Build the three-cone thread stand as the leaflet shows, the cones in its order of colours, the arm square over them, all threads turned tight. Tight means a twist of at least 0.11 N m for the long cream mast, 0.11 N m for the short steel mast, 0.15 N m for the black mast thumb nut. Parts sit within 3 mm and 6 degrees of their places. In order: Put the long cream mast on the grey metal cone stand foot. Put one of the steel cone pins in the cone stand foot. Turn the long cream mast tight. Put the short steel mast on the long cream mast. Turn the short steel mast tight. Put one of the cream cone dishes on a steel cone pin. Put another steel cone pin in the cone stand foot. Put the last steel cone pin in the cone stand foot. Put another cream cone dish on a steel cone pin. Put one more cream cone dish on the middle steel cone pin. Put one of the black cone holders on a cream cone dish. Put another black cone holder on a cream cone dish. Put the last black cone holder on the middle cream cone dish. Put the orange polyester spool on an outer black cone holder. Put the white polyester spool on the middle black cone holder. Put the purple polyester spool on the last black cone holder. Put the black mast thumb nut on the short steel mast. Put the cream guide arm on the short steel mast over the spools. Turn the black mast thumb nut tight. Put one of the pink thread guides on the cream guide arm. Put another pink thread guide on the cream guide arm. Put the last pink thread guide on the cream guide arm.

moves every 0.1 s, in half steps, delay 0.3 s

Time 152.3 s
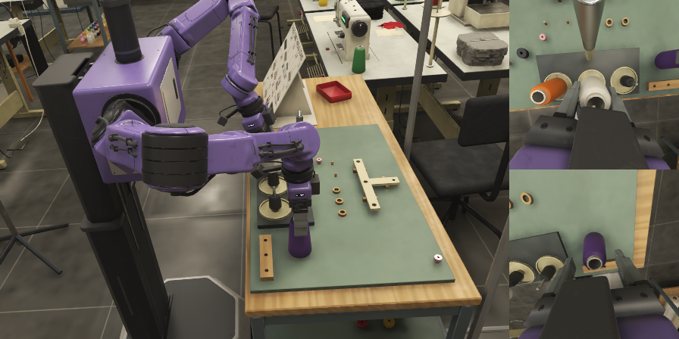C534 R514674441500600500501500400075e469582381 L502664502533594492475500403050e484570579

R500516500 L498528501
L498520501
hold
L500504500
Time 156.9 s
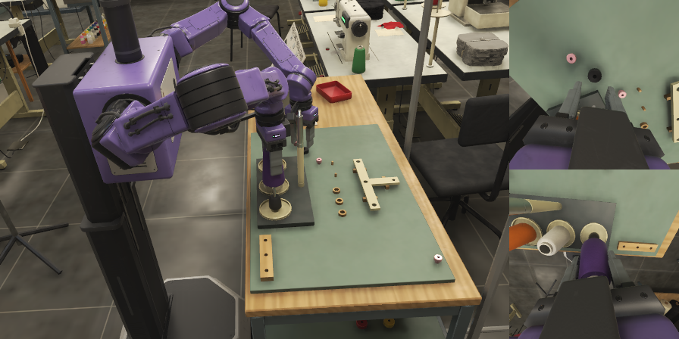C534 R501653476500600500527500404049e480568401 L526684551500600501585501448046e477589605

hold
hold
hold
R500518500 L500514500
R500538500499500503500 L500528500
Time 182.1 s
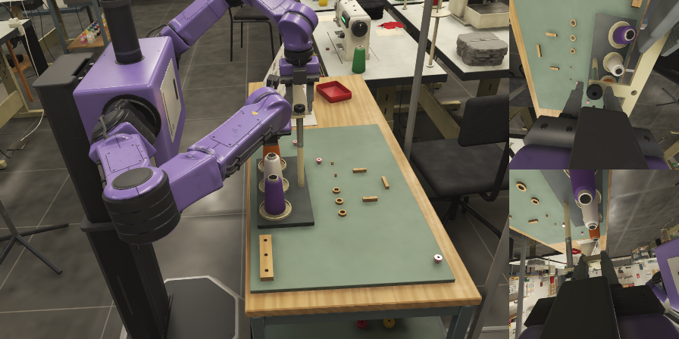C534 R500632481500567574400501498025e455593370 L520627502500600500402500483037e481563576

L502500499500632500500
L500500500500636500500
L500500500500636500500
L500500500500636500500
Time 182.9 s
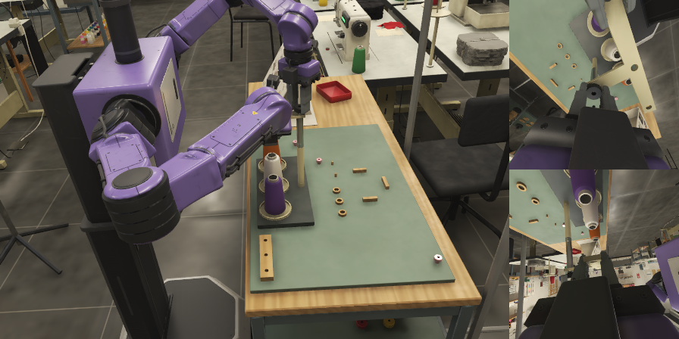C534 R500632481500567574400501498025e455592370 L520627502500600500438500579027e481564576

L502500499500634500500
L502500499500634500500
L502500499499636498500
L502500499499636498500
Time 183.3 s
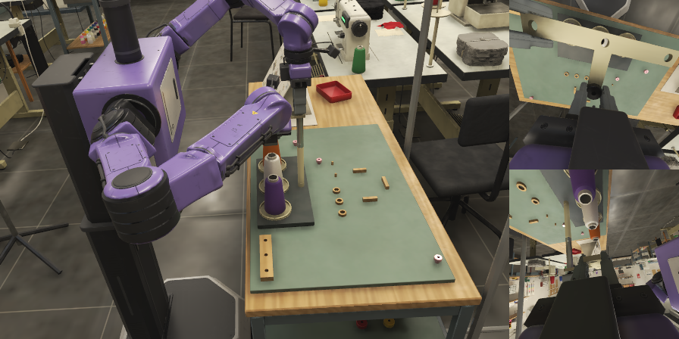C534 R500632481500567574400501498025e455592370 L520627502500600500517500599027e482565576

L502500499499636498500
L502500499500636500500
L502500499500636500500
L502500499499636498500
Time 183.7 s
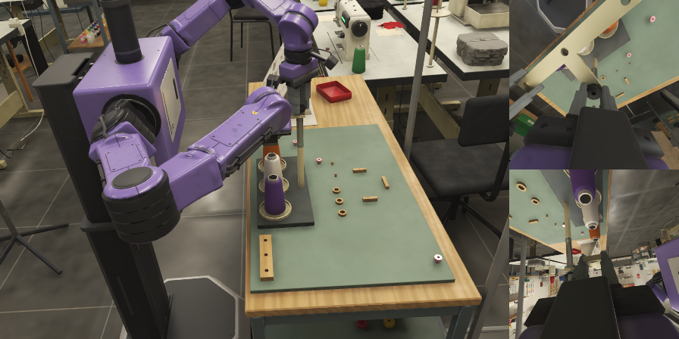C534 R500632481500567574400501498025e455592370 L520627502500600500584500554027e482565576

L502500499499634498500
L502500499499634498500
L502500499500636500500
L502500499500636500500
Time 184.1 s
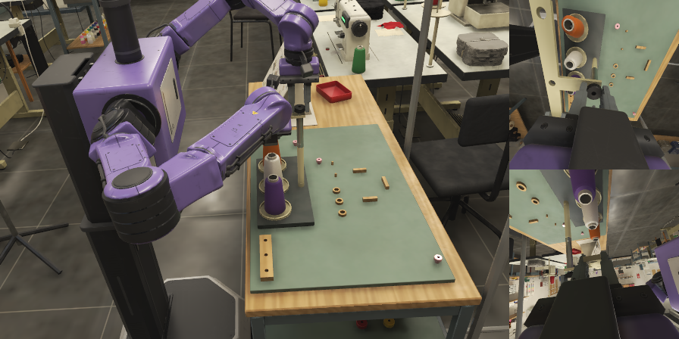C534 R500632481500567574400501498025e455592370 L520627502500600500596500473027e482565577

L502500499500636500500
L500500500499634498500
L500500500500628500500
L500500500500590500500
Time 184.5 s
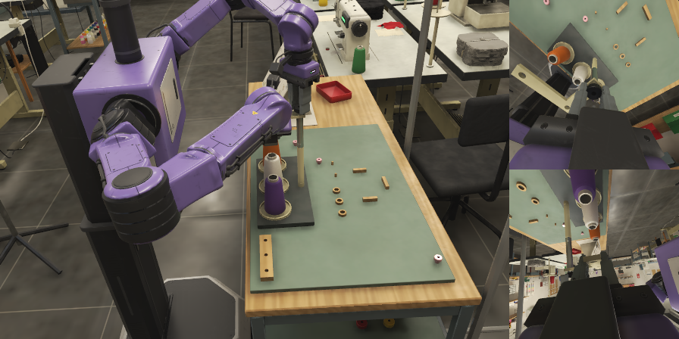C534 R500632481500567574400501498025e455592370 L520628502500600501536501407027e482566576

hold
hold
hold
hold
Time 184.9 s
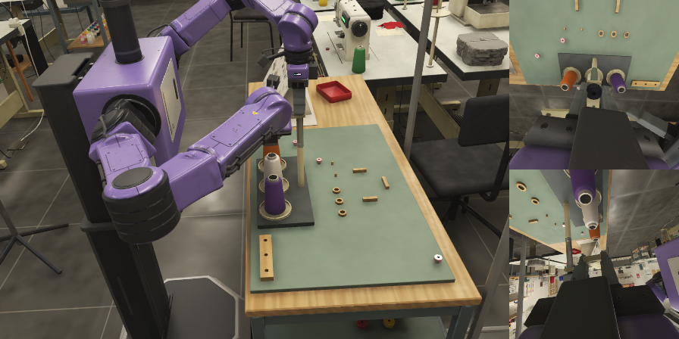C534 R500632481500567574400501498025e455592370 L520628502500600500479500402027e482566577

L502500499500454500512
L500500500500408500500
L500500500500374500500
L500500500500366500500e497494499
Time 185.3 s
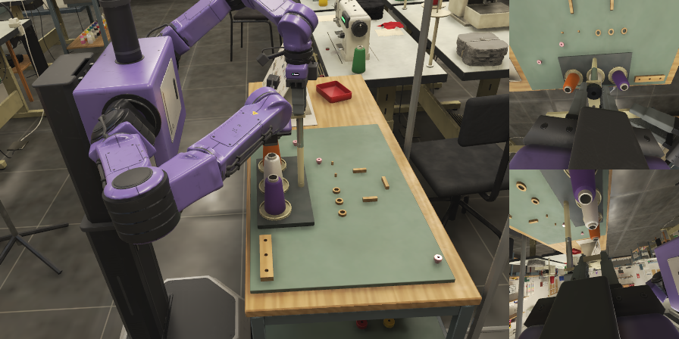C534 R500632481500567574400501498025e455592370 L520628502500600500482500402039e482566577

L500500500500364500500
L500498500500364500500
L500500500500364500500
L500500500499366498500
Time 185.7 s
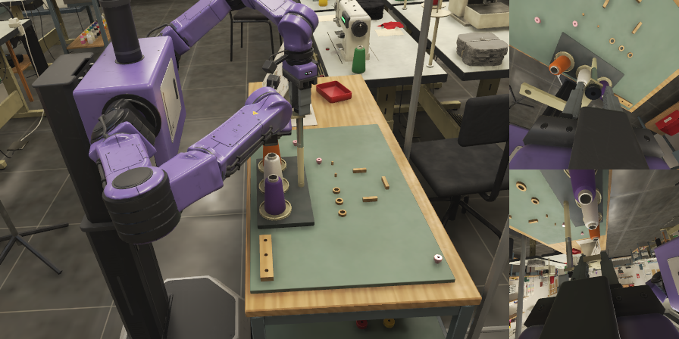C534 R500632481500567574400501498025e455592370 L520628502500600500566501425039e482565576

L500500500499366498500
L498500501500366500500
L498498501500364500500
L500500500500364500500
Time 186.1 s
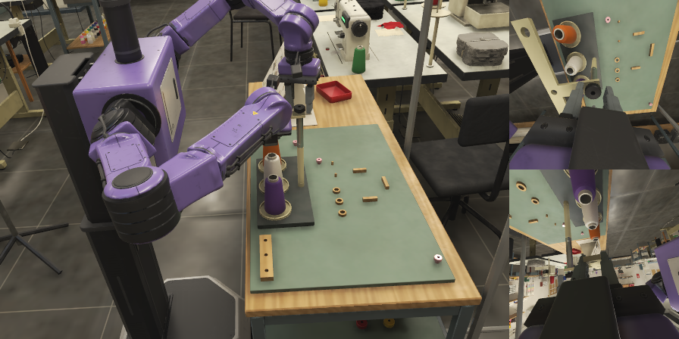C534 R500632481500567574400501498025e455592370 L520628502500600500599500488039e482565577

L500500500500364500500
L500500500500364500500
L500500500500364500500e496494498
L500500500500366500500
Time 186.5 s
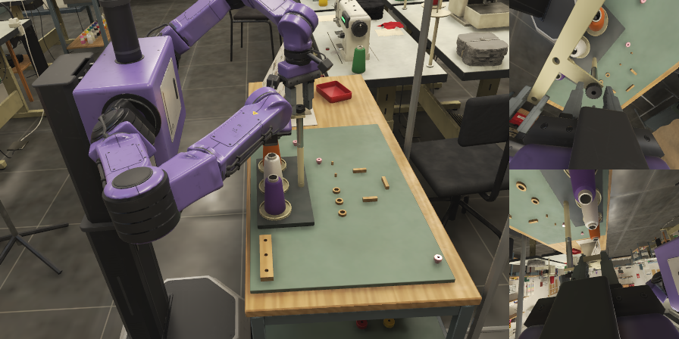C534 R500632481500567574400501498025e455592370 L520628502500600500568500573039e482565577

L500500500500366500500
L500500500500366500500
L500500500500364500500
L500500500500364500500
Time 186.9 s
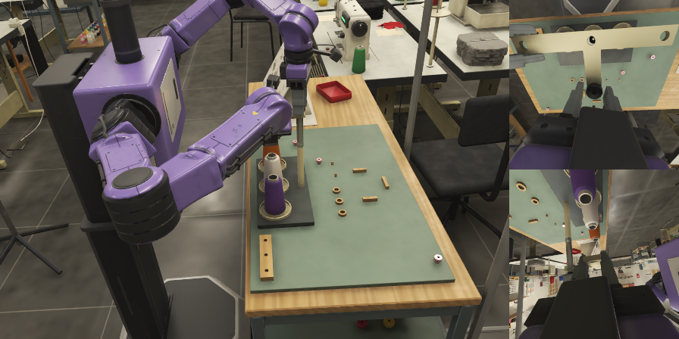C534 R500632481500567574400501498025e455592370 L520628502500600500502500600039e482564576

L500500500500364500500
L498500501500366500500
L498500501500366500500
L498498501500364500500
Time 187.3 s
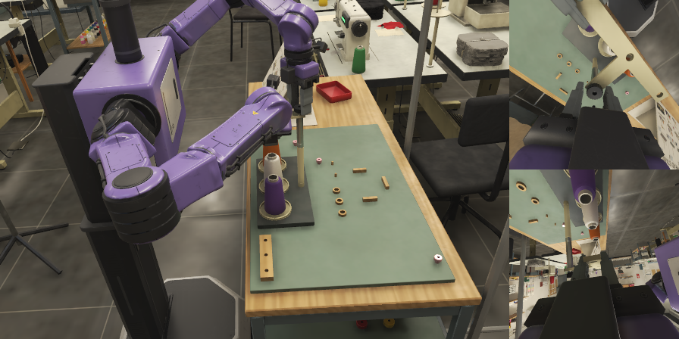C534 R500632481500567574400501498025e455592370 L521628502500600500420500561039e482564576

L500498500500364500500e494490495
L500500500500380500461
L500500500500458500500
L500500500500546500500
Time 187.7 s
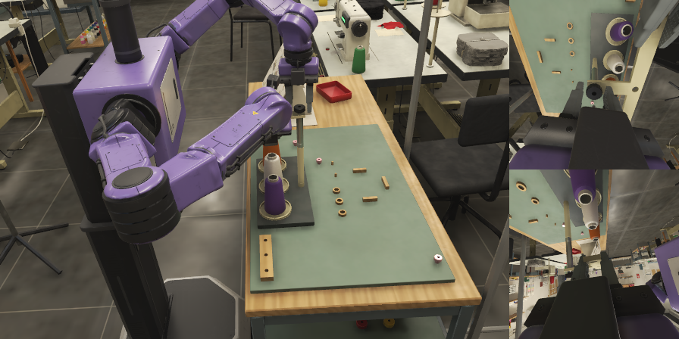C534 R500632481500567574400501498025e455592370 L520627502500600500402500482039e481563576

L500500500500610500500
L500500500500632500500
L500500500500636500500
L500500500500636500500
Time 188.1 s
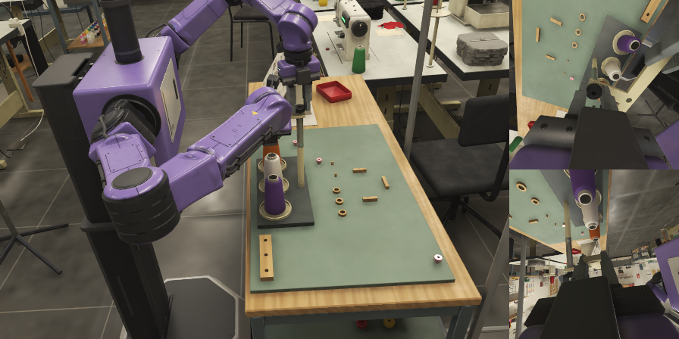C534 R500632481500567574400501498025e455593370 L520627502500600500400500507029e481563576

L502500499500634500500
L502500499500634500500
L502500499500636500500
L502500499500636500500
